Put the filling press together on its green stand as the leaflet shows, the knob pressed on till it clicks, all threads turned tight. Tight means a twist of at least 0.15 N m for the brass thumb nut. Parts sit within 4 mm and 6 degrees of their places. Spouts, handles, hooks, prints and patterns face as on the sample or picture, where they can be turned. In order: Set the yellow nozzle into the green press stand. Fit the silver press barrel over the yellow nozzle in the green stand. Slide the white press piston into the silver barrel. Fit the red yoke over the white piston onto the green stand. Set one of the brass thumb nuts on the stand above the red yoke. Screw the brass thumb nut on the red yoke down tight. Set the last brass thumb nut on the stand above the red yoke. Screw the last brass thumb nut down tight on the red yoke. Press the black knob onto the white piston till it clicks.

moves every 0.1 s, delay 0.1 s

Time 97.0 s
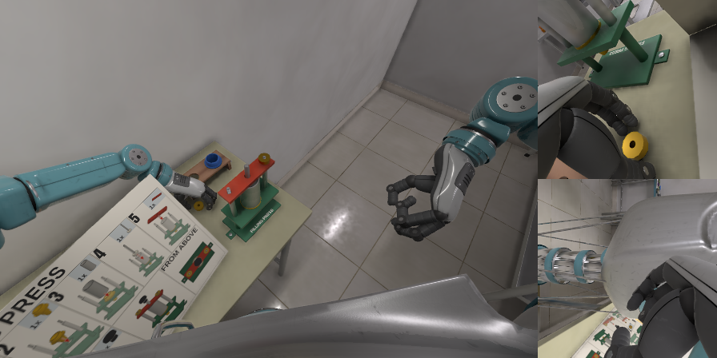C555 R553589298434575507483495402013t517527606i517567608m506543574e632546267 L450649334500600499400500491042t515482625i524425625m507425626e400564280

Lt500494500i500505500m500506500
Lt500494500i500505500m500506500
Lt500494500i500505500m500506500
Lt500494499i500505500m500506499
Lt500500499i500505500m500501499
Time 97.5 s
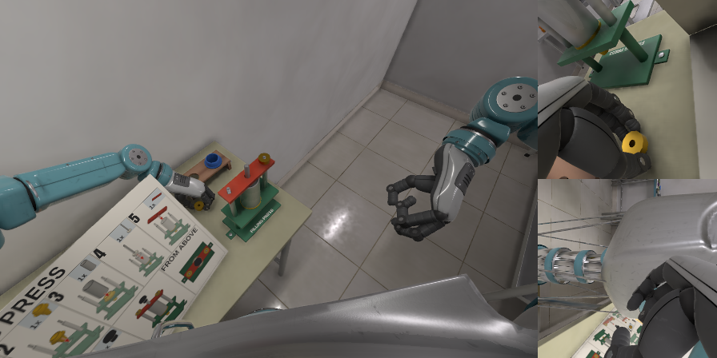C555 R553589298434575507483495402013t517527606i517567608m506543574e632546267 L450648334500600499400500491024t515472625i524433625m507434626e400564280

Li500505500
Lt500494499i499501500m500503499
Lt501486497i499502499m500506498
Lt501484496i499503498m499507498
Lt501487497
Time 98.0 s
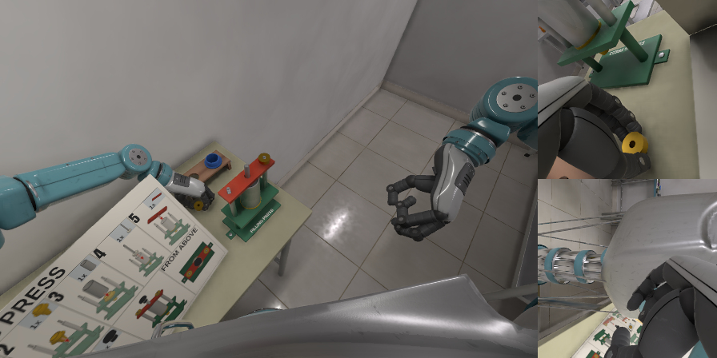C555 R553589298434575507483495402013t517527606i517567608m506543574e632546267 L450648334500600499400500491021t515472625i524436626m507435625e400564280

Li499505499
Li499505499
Lt500488497
Lt500487496i499506498m500508497
hold
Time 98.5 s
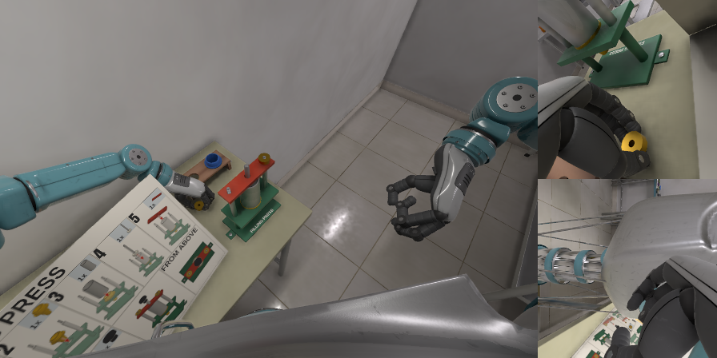C555 R553589298434575507483495402013t517527606i517567608m506543574e631546267 L450649334500600499400500491020t516470625i524436625m506435626e400564280

hold
hold
hold
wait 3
L500490500500501500500
L500479500500503500500
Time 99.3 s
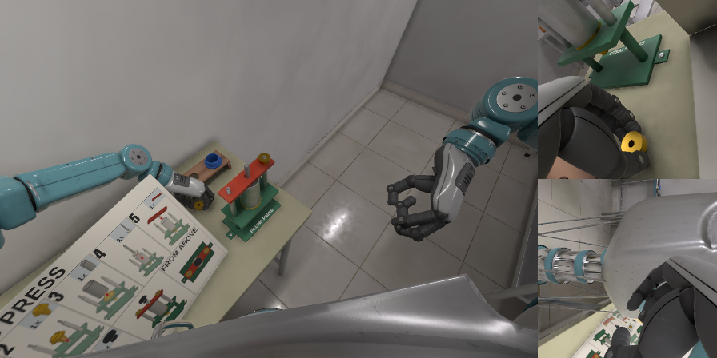C555 R553589298434575507483495402013t517527606i517567608m506543574e632546267 L450648334500600499400500491020t515470624i524436625m506435625e400564280

L501466500500508500500e492479504
L503458500500514500500e496476508
L506452500500518500500t501486496m500509497e499474509
L510449499500519500500t501484495i499506498m500510496e502475511
L515447498500518500500e504474511
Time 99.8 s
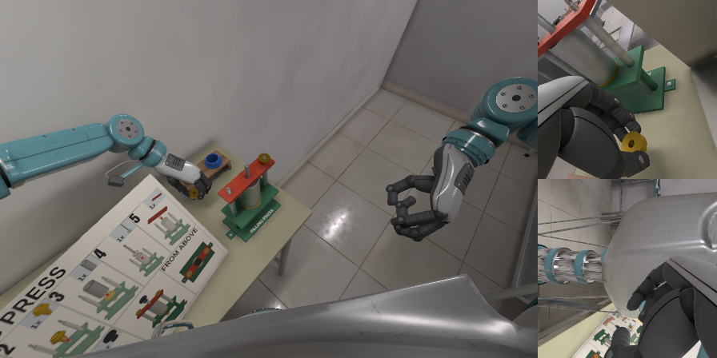C555 R553590298434575507483495402013t517527606i517567608m506543574e631546267 L451629334500600500401500512020t515470624i524436625m506435625e398554282

L520447497499516500500e507474511
L525449494499513500500e507475510
L530453490500509500500e506476508
L534458484e504478506
L537462479e503479504
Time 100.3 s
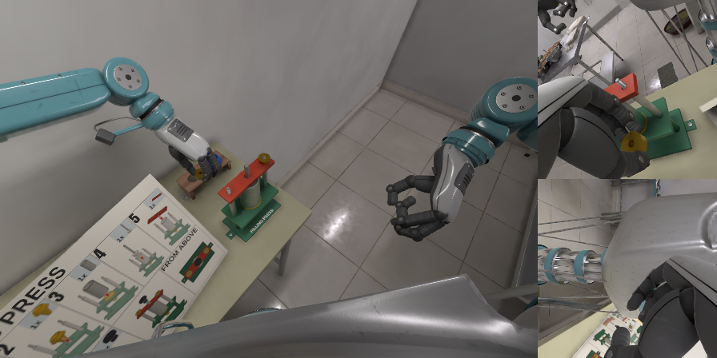C555 R553590298434575507483495402013t517527606i517567608m506543574e631546267 L464602330500600500406500535020t515470624i524436625m506435625e400541287

L536472474499500499500e503484503
L533482473e503488502
L523497479499501499500
L512509488500502500500
L504510496
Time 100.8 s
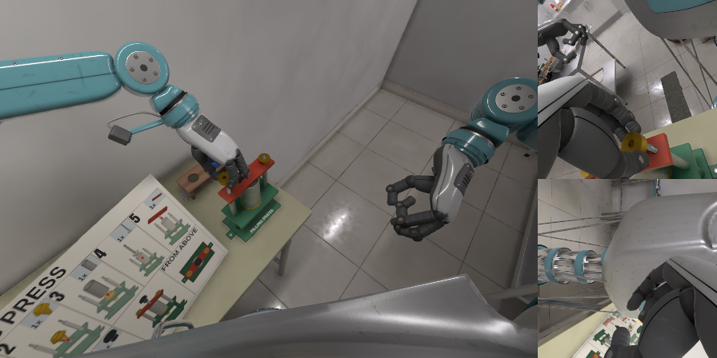C555 R553590298434575507483495402013t517527606i517567608m506543574e631546267 L479593319500600500407500536020t515470624i524436625m507435625e402534289

hold
hold
hold
L499501500
L499504500
L499506499
